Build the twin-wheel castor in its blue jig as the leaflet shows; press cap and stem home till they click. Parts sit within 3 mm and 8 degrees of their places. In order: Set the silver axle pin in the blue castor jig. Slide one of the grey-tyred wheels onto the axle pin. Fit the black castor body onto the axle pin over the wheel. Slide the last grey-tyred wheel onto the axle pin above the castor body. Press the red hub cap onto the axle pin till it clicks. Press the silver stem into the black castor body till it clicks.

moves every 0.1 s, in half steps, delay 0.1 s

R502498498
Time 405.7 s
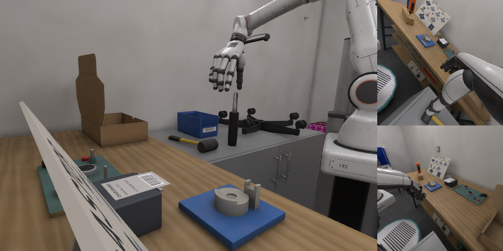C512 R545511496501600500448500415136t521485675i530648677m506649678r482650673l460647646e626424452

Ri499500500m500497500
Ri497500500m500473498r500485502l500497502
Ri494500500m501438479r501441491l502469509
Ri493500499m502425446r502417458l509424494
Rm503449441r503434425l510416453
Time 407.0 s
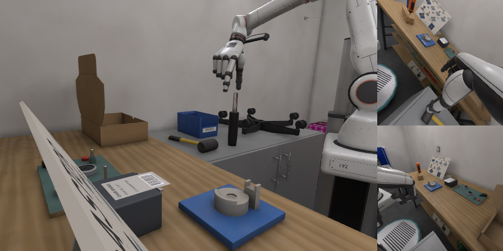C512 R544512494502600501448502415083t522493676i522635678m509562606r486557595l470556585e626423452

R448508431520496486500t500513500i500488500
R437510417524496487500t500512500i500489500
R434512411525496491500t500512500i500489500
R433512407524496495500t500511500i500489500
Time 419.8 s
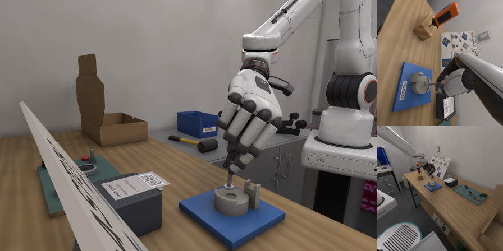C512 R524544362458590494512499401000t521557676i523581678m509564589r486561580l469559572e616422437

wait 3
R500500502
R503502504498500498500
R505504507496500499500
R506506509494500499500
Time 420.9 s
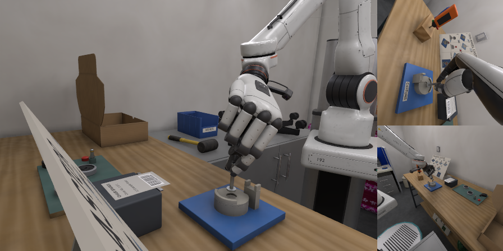C512 R526546363459591489512494401000t521557676i523581678m509564589r486561580l469559572e615422437

R503506504498500500500
R503508504
R502506500
R500506500
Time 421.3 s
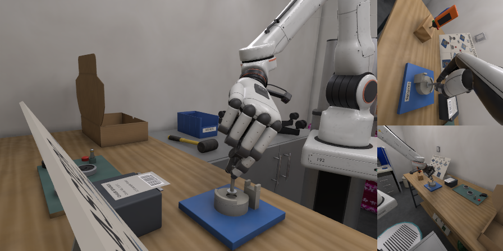C512 R526547364459590488512492401000t521557676i523581678m509564589r486561580l469559572e614422437

R500506500
R500506502
R502506502
R502506502
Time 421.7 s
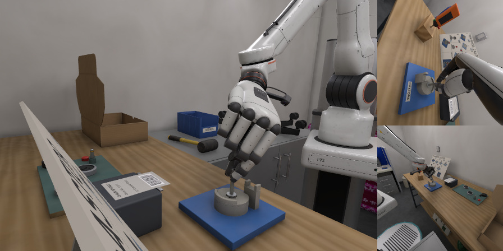C512 R526549363459591488512492401000t521557676i523581678m509564589r486561580l469559572e613422437

hold
R500498502
hold
hold
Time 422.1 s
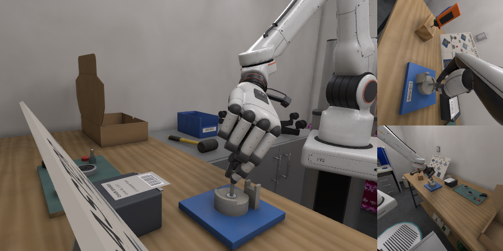C512 R526550364459590488512492401000t521557676i523581678m509564589r486561580l469559572e613423437

hold
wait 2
Rt502508498
R502496500t501503499i501497499
Rt499500500i500501500
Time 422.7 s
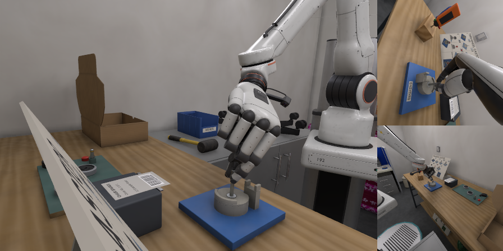C512 R526550364459590488512492401000t521556677i523581678m509564589r486561580l469559572e613423437

R500496502t500499500
R500494502t500499500i500502500
R500490500t500498500i499502500
R494476501t500495500i499505500m500500501r500500501l500500501
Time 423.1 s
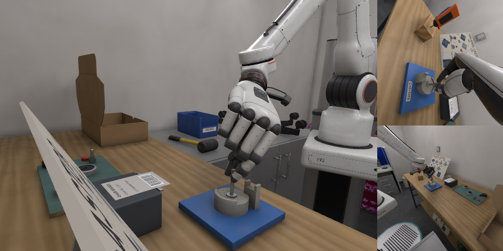C512 R526549364459590488512492401000t521554677i523583678m509564589r486561580l469559572e613422437

R485460505498500502500t500488500i499510500m500500503r500497504l500499502
R461452508499502504500t500484500i499514500m500498510r500497508l501497507
R437454510499502504500t500482500i499516500m500499506r500499506l502496506
R413464513499504504500t500482500i499517500m499499509r500499504l501498507
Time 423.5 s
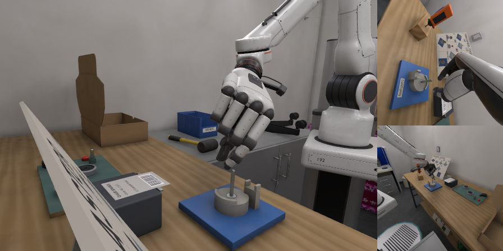C512 R520540364457589487512492401018t521540677i522596678m509562596r486558586l469556577e615422438

R399474516499504506500t500482500i500517500m499499508r500500503l501500505
R395482517499502506500t500485500i500514500r500500503l500501504
R393484517499502506500i500506500m500500503r500500503l500500502
R396488519500502508500r500500503l500500502
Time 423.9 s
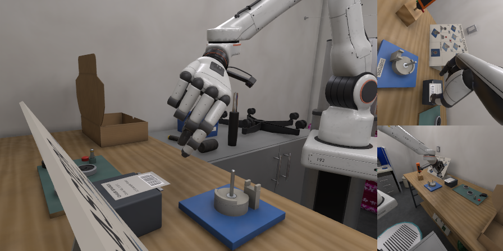C512 R498535367454588487511491401049t521519677i521617678m508561604r486558590l470556583e605425436

R394492519500502508500r500500503
R395496517502500508500
R393498517502500510500
R397504516502500510500
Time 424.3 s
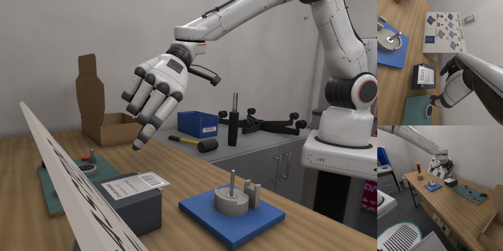C512 R474535371451586488511493401052t521516677i521616678m509562605r486557594l469556585e590432435

R393510517502500510500
R397518514502500510500
R401526514502500510500
R409538514504498507500
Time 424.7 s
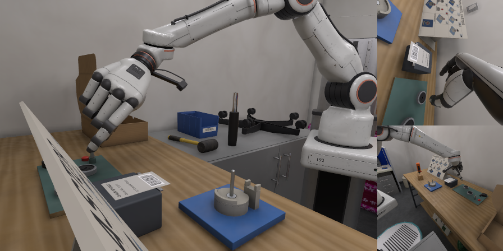C512 R451538375447584490512495401052t521516677i521616678m509562605r486557594l469556585e574444434

R417552512504496507500
R436562508503498505500
R456568505503498504500
R478554500502498502500
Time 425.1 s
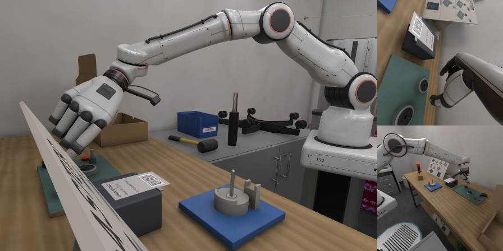C512 R434551377445583491514499401052t521516677i521616678m509562605r486557594l469556585e559462433

R492536500
R500516498
R504506499
hold
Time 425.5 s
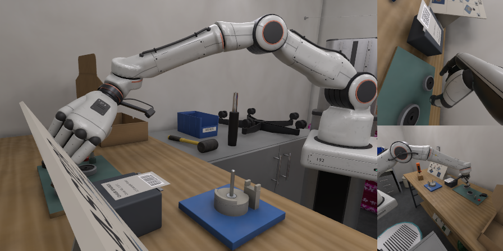C512 R432558377445583492515500401052t521516677i521616678m509562605r486557594l469556585e555470432

hold
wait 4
R504496499
hold
hold
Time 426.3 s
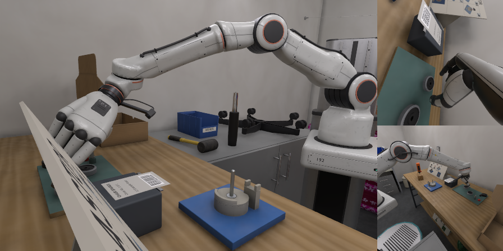C512 R432558377445583491515500401052t521516677i521616678m509562605r486557594l469556585e555469432

hold
R504500501t500503500i500497500
R505506503500498502500t500505500i500495500
R507516503t500505500i500495500
R507526503t500504500i500495500
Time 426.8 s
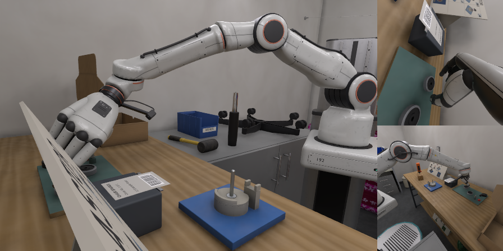C512 R432559377444583491516500401046t521520677i521613678m509562605r486557594l469556585e555469432

R504530501t500504500i500495500
R502526500t500504500i500495500
R502516500t500504500i500494500
R502506502t500505500i500494500
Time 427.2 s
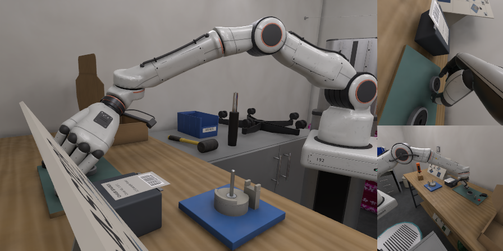C512 R432566377445583491516500401038t521525677i521607678m509562605r486557594l469556585e554471432

Rt500505500i500494500
Rt500505500i500499500
Ri500495499r500500499l501500499
Rt501508498i501490498m500500496r500500496l501501496
R504498499t501512497i501485497
Rt501512498m500500495r500500496l501501496
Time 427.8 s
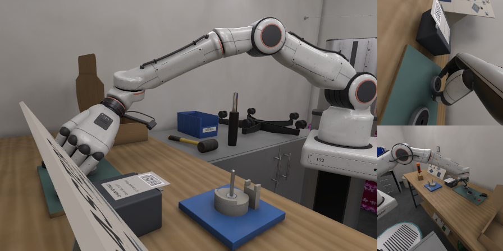C512 R432566377444583491516500401033t521528677i521603678m509562604r486557592l470556583e554472432

Rt501513498m500500495r500500496l501501497
Ri502487498r500500496l501501497
Rm500500496r500501496l500500497
Rm500500496r499501496l500500497
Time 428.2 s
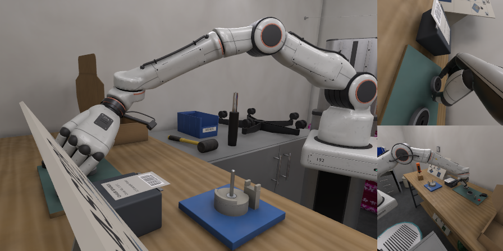C512 R433566377444583491516500401032t521528676i521602678m509562597r486558587l470557578e554472432

Rm500500496r499501496l500501497
R502494500m500500496r499501496l500501497
R502488500
R502470500m500502498r500502498l500501498
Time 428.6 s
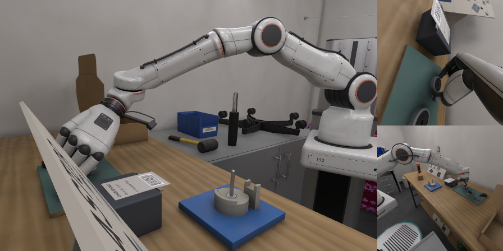C512 R433566377445583491516500401032t521528676i522602678m509562592r486558582l469558574e554472432

R504450501500500502500
R508426500500498508500
R514408499500496510500
R518394500500494510500
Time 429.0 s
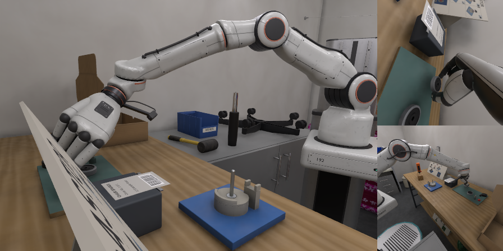C512 R433556377442581491516500401033t521528676i522602678m509564590r486560580l469559572e557466433

R522392500498494513500
R532392498498494513500
R542394496500492512500
R552398494500492510500
